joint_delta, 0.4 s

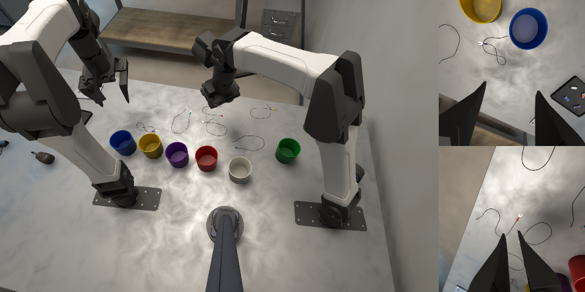R joints 51 31 69 66 94 -75, 390 18 106, 21 13 -97, -79 -57 -25, 20. L joints -15 3 95 79 89 1, 304 362 147, 4 0 -100, -27 96 -1, 75. Camera -94 6 628, 49 5 -87, 9 -100 0

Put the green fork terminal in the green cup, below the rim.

R586653322510541127500 L500501499499500497500
